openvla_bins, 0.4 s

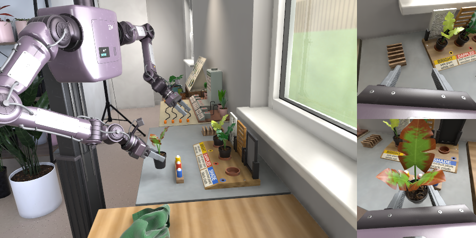R -80 146 994, 75 44 49, 42 24 -87, 55. L 44 -42 1360, 73 69 -1, -29 30 -91, 76. Base. Camera 522, -5 -95 -30

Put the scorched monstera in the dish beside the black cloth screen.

195 98 109 130 136 130 120 128 128 128 128 128 128 176 128 128 128
